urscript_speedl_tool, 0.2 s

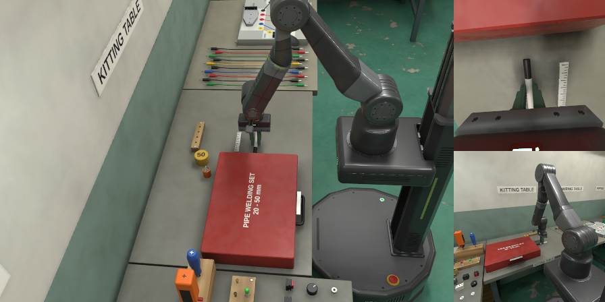R 0 1176 1164, 0 100 0, -99 0 13, 12. Base. Camera 1191, -7 72 69, 100 9 0

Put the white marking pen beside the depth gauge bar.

speedl(in_tool([0.000, 0.000, 0.000, 0.00, -0.02, -0.01]), a=5)
rq_move(158)
set_base([0.000, 0.000, 0.00])
